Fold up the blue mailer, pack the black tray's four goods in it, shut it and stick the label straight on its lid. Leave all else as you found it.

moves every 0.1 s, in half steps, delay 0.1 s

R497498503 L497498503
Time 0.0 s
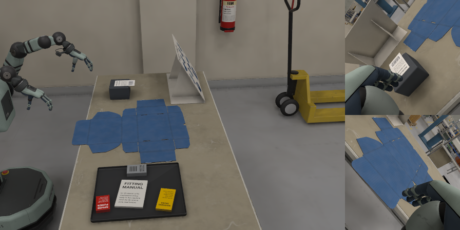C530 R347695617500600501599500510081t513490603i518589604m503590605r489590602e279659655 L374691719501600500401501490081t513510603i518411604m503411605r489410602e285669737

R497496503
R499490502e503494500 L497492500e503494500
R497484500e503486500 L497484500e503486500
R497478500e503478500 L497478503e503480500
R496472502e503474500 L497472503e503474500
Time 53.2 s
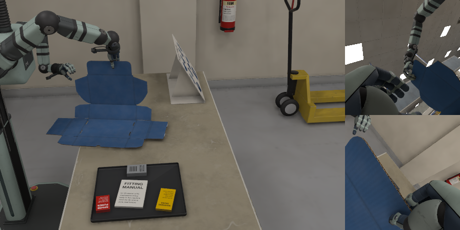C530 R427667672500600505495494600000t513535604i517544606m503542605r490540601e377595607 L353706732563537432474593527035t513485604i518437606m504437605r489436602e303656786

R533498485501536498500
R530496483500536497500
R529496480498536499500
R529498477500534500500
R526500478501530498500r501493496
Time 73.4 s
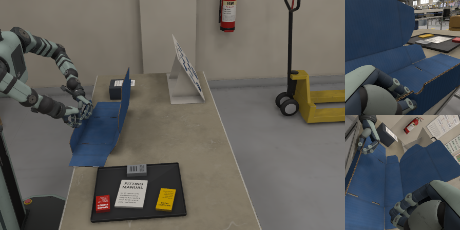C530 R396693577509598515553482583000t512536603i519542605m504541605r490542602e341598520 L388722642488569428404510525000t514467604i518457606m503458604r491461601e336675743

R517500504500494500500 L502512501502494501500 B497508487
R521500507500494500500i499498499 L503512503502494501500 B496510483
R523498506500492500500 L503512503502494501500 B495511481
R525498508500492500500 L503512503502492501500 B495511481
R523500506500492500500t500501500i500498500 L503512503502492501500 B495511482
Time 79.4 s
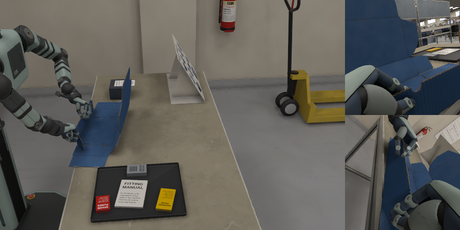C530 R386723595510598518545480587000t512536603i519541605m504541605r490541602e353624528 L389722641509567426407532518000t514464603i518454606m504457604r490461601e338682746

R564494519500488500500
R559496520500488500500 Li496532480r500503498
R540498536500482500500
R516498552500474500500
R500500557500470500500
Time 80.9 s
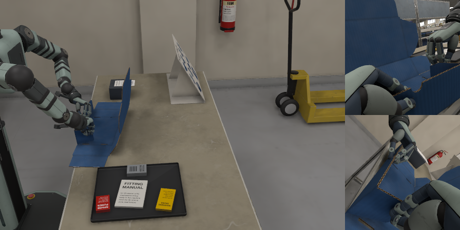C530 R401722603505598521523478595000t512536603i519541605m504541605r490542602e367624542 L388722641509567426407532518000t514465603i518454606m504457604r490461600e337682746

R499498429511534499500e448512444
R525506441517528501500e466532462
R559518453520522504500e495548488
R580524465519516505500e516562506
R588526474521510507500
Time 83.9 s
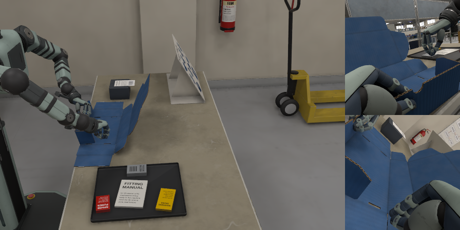C530 R418717589509598518540480589000t511535603i519541605m504541605r490542602e364625538 L388722641509567426407532518000t514466604i518455606m504457604r490461600e337682746

R438490452488478505500t500502500
R437490454488480505500
R443490456489482504500
R465494474495488503500
R488498493497496503500
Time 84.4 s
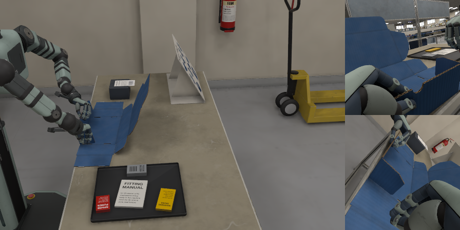C530 R402714577503600509523490597000t511535603i518541605m504541605r490542602e356615534 L388722641509567426407532518000t514466604i518455606m504457604r490461600e337682746

hold
Rt500501499
hold
hold
R500500497
hold
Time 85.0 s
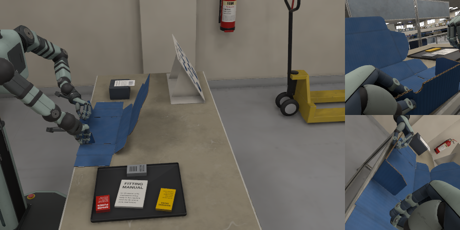C530 R401714577502600508523491597000t511535603i518541605m504541605r490542602e356614534 L388722641509567426407532518000t514466604i518456606m504457604r490461600e337682746

R501500498
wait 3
Rt500499501i500502501m500500499
Rt500486503i502520504m499506501r499505502
Rt499463502i502545500m498536503r498524504
Rt500445492i500559487m499558493r498548498
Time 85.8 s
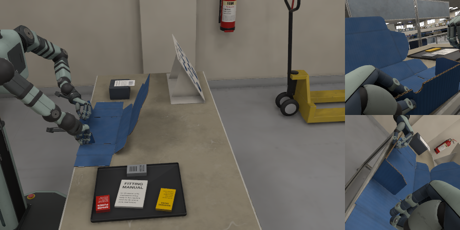C530 R401714576502600508523491597000t512534603i518543606m504541605r490542602e356614534 L388722641509567426407532518000t514466604i518456606m504457604r490461600e337682746

Rt500452487i499546484m501557485r499556488
Rt500469486i498525486r501544483
Rt501484489i498508493m501514491r502524486
Ri499505495m500506495 Lt497467480i496531480m500502499r501505497
Rt502497497r501504497
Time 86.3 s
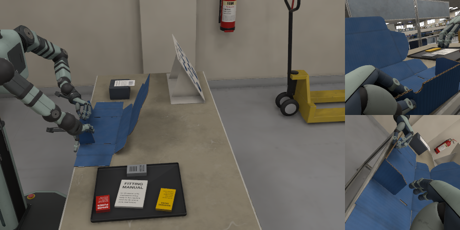C530 R401714576502600508523491597081t511472593i518607593m503607593r488607591e356614534 L388722641509567426407532518000t514466604i518456606m504457604r490461600e337682746

R498504480498496499500t499502501i500499500m500499501r500499501 L498512499
R495508447497492500500i500498502m500498502r500498502 L498508499
R490510424496488502500t500502502 L498506499
R491512417494488501500t501501501
R489512419494488501500
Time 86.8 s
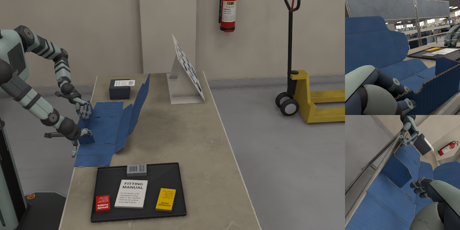C530 R400716566501600506517494598081t511471591i518608592m503608593r489609590e355615532 L388722641508567427407532518000t513466604i518456606m504457604r490461600e338682746

R489514419493488502500
R491518423493488502500 L501500498501502506500
R492524431494488501500 L507486498501502514500
R494536451496492499500 L515470497501500521500
R497548479 L518462500502500525500
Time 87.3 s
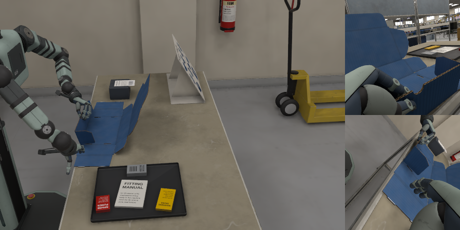C530 R398721545500600501506499600081t513472592i518607592m503608593r489608590e355619531 L389721641504568427406527519000t512467604i518456606m504457604r490461600e339680746

R497554497 L517462501502500525500
R496556505500500500500 L519466502501500524500
R497542513 L514476501500500518500
R498518524 L506488502t500465479i496529481r501505497
R498502534
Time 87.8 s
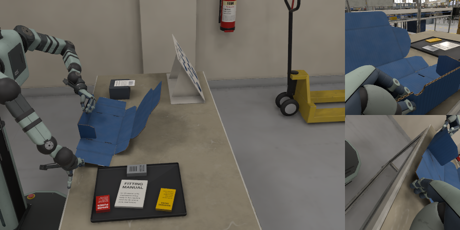C530 R397735542500600500504500600081t512472592i518607592m503608593r489608590e358631531 L394712640490568427402505518000t512467604i518457606m504457604r490460600e349671747

R498496540e506494505
R499490536m500506498 L490506497498502496500
R498482524506498499500m501508497 L484520494499502486500e478528498
R499468517508498499500m501509496 L478530495498502477500e466540498
R498452519510500500500m501509495 L474534494496502473500t502465479r500504497
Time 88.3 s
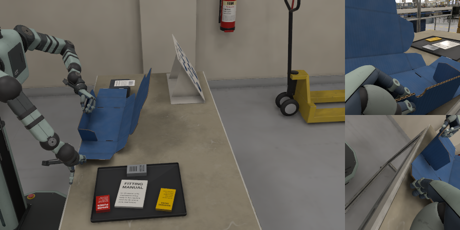C530 R398734549500600501505499600081t513472592i518607592m503603596r489608591e358629531 L393713641493569428402509519000t511468604i518458605m504457604r491460600e347672747

R495448522508500499500m501508495 L475536495496502473500
R497454523506498499500m501507495 L480536496498500475500
R498470519 L485528496498500480500
R498486512 L491516498t503465479
Rm501502499
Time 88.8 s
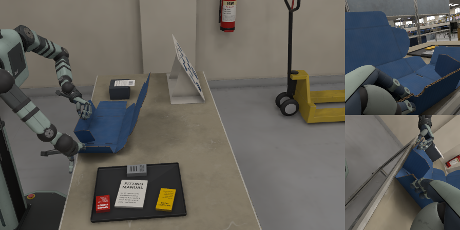C530 R398723554501600508505492600081t513472592i518607592m503611591r489608591e355622530 L388722641507568427406530519000t511467604i518458605m504457605r490459600e338681746

Rm501501500 L495504496501500498500
Rm501500501
R497500500500500500500m501499501
L498502496t504464479r500504498
Rm500499501
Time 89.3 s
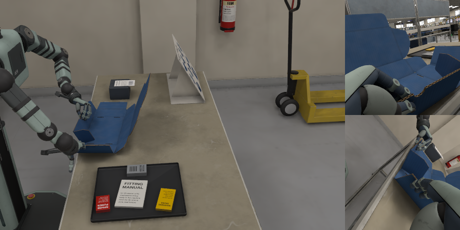C530 R398722554501600509505491600081t512471592i518607592m504610592r489608591e355622530 L388722641508568427407531518000t511467604i518458605m504457605r490459600e338682746

R497498503
L498506496
Rm501500500 L497508497
L497512497
L498512496
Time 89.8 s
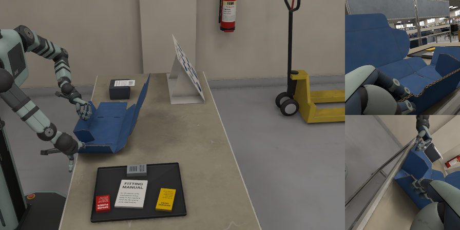C530 R398722554501600509505491599081t512472592i518607592m503608594r489608591e355622530 L388722641508567427407531518000t511468604i518458605m504457605r489459600e338682746

L498512496t505464478
L498512496
hold
Rm501502499 L498512496
hold
R500490513507502501500t500503502i500495503m500497502r500495503
R500474534523506501500t500506505i500492506m500493505r500492506 L498514496
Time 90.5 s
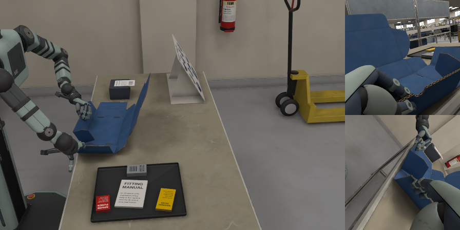C530 R398722554501600509505491599081t513472592i518607592m503607594r489608591e355622530 L388723641508567426407532518000t512468604i518458605m504457605r489459600e338682746

R501466552533506498500t500510507i500489508m500490507r500489507
R502466564537502496500t500510506i500489507m500490507r500489507
R504472571537500496500t500507504i500488506m500491506r500489506
R503480575537500499500t500505503i500489505m500491504r500489504 L498516496
R503490578538500498500t500504503i500490503m499490502r500489502
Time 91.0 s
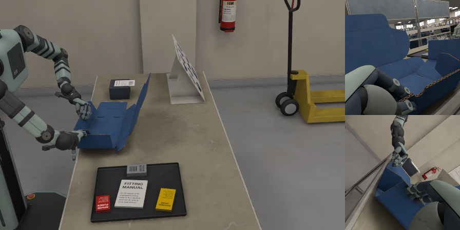C530 R398714569503593536507463593081t512483600i518592602m504593603r489594600e350628525 L388723641508567426407532518000t512468604i518458605m504457605r489459600e338682746

R502498577537500496500t500506503i500493502m500491501
R503506572535500498500t500508503i500496500m500495500r500495500
R503512572535500498500m500498500
R502516567525500498500t500505501
R502514561511500499500t500505501
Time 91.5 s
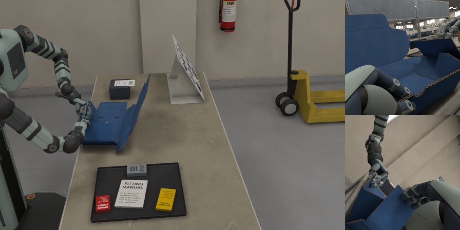C530 R399713589505578563506437577078t512491604i518581605m504582605r489582602e353645527 L388723641508567426407532518000t512468604i518458605m504457605r489459600e338682746

R502510551500502500500t500503500i500499500m500499500 Lt507462474i497523486m501509494r501501500
R504506539494502501500t500509502i500494501m500496500
R505500532492500501500t500516502i500490501m500494500e512486507
R504494527490500500500t500500499i500502500m499500500e511480506
R500494518493500499500 L499514494
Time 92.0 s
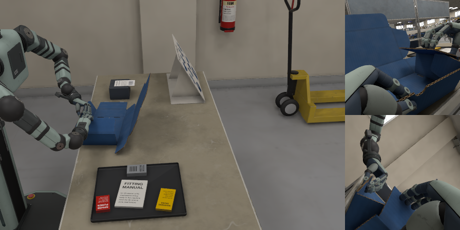C530 R400715604505574567506433574064t513501606i518577606m504579605r489582602e358648531 L388723642508567426407532518000t513467604i518458605m507457604r490458600e338682746

R500496510t500492498i500507499m500503500
Rt500496499m500502500
R500502497499500502500t500499500i500501500
Ri500499500m500502500
hold
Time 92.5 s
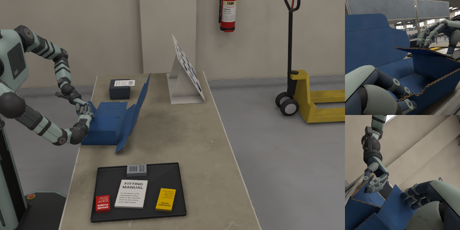C530 R401714607505577564506436576073t512497604i518583605m503581605r489582602e359645532 L388723641509567426407532518000t513467604i518458605m507457604r490458600e338682746

Rm500501501 Lt505463475r500503499
R499498494t500502500i500498500m500498501r500497500
R500492474498498499500t500505501i500497501
R501486452496498499500t501515501i500492501m500495500
R501484442494498501500t501526500i499486501m500491500
R500480440493498502500t501528497i499484500m500490499 Lm497510494r501504498
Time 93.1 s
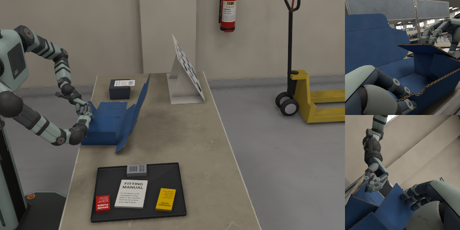C530 R401713602505578563505437577064t513503605i518578606m503581606r489579602e357643530 L388723641508567426407532518000t513467604i518458605m507457604r490458600e338682746

R500474443486498501500t499489499i500506499m500501500
R500468443479498501500
R500462443475500502500m500506500
R505460447472504503500t500491499
R516462459474516507500
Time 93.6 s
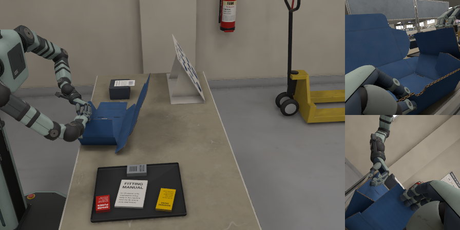C530 R400705586503586551506449586062t512503605i517577605m503578605r489579602e351630525 L388723641508567426407532518000t513467604i518458605m507457604r490459600e338682746

R529466474479528513500
R536474491487536515500m500499500
R540484505494540513500e491494495
R541488510497542513500
R541488510499542514500
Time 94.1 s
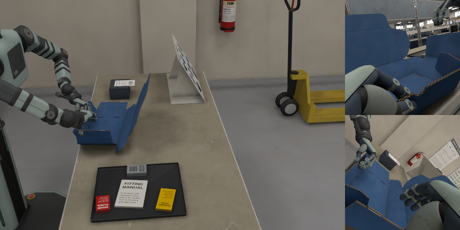C530 R408697581504593535534465588066t512501604i517579605m503579605r489579602e346619525 L388723641508567426407532518000t513467604i518458605m507457604r490459600e338682746

R542488512499542514500
R542488512498542512500
R541488513498542512500
R541488513498542512500
R542488512498542512500
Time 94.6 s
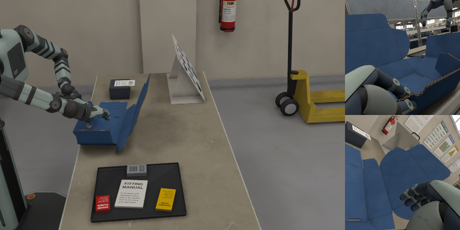C530 R420694584505595532570474567066t512500604i517579605m503578605r489579602e348617527 L388723641508567426407532518000t513467604i518458605m507457604r490459600e338682746

R542488512499542514500
R540488512499542514500
R538488511498538512500
R523492506498524506500
hold
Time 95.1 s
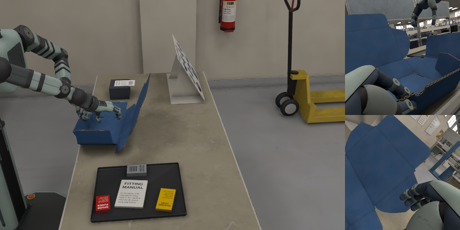C530 R431690587504596529592485535066t512500604i517579605m503578605r489579602e355612534 L388723641508567426407532518000t513467604i518458605m507457604r490459600e338682746

R500500497
hold
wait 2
R500502497
hold
hold
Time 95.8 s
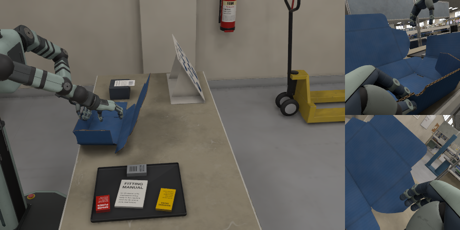C530 R432690588505596528594486532066t512500604i517579605m503578605r489579602e356611535 L388723641508567426407532518000t513467604i518458605m507457604r490459600e338682746

hold
R497520495507516501500t500502500i500499500m500499500r500498500
R494542495513534503500t500509500i500495500m500498500
R494552495515540504500t500503500i500498500m500499500 Lt505463476i497523487m497511494r500505497
R495552496515538504500t500499500m500499500
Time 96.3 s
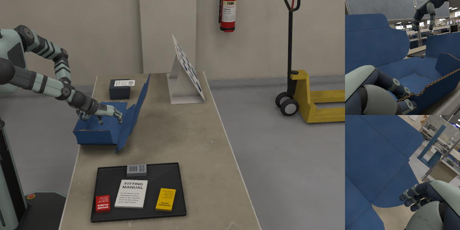C530 R431696587508594533598486515059t513505604i517576605m503577605r489577602e356614534 L388723641508567426407532518000t513467604i518458605m507457604r490459600e338682745

R495554496514536501500 L498516496
R498554496514534499500e513544497 Lm498509495
R499554494514528499500e514544501
R501554493511524499500e516542506 Lm499507496r502506497
R504550493510520498500e512544502 Lm501503499
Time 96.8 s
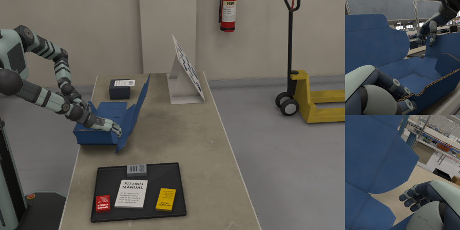C530 R431711586519589541598487483062t512502604i517576605m503577605r489577602e360624534 L388723641508567426407532519000t513467604i518458605m502457604r489459600e338682746

R505546491510516498500e512544505 Lm501502499r501505497
R505542488510510498500
R506540487510504498500 Lm500505498r500504498
R506536487507502498500
R506534489506500499500
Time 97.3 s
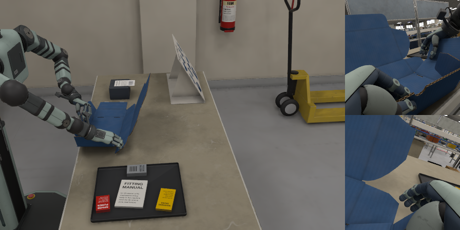C530 R433723584525585546595488471062t512502604i517576605m503577605r489577602e362635534 L388723641508567426407532519000t513467604i518458605m503457604r490458600e338682746

R506532489 Lm501503498r501505497
R505530491501498498500
R505528491501496498500
R505526491 Lt504463477m500505498
R505516494500498500500
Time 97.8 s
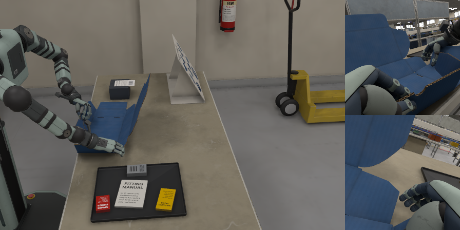C530 R434731581525584548595488473063t514501604i517576605m503577605r489577602e364641536 L388723641508567426407532519000t513467604i518457606m504457604r490458600e338682746

hold
R500502497 Li497524486m501504499r501504498
Rt499501500
Rt498501500
R501500498498490496500 Lm500505497
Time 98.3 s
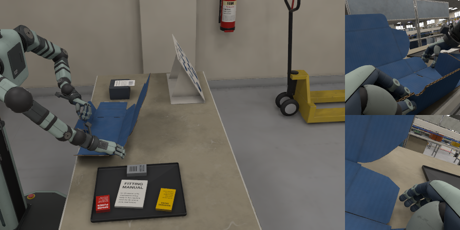C530 R435732581524584548596488473062t513502604i517576605m503577605r489577602e364642537 L388723641508567426407532519000t513467604i518458605m504457605r491458600e338682746

R503502497498482493500
R503504497499478494500
R502504501500476497500
R500504503500476500500 Lt504464477m501504498r500504498
R499504504500476500500
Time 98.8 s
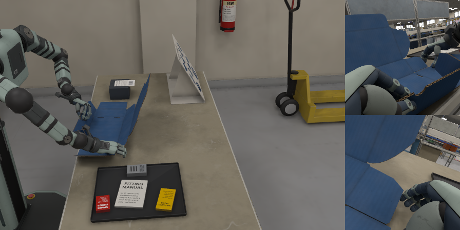C530 R435732581518584551598484491062t514502605i517576605m503577605r489577602e365643537 L388723641508567426407532518000t513467604i518458605m503457604r491458600e338682746

R496502505500476497500t497500500
R493502505501476496500t496499500
R488502505502478494500
R485500506501478493500
R482500506499478492500t497496499
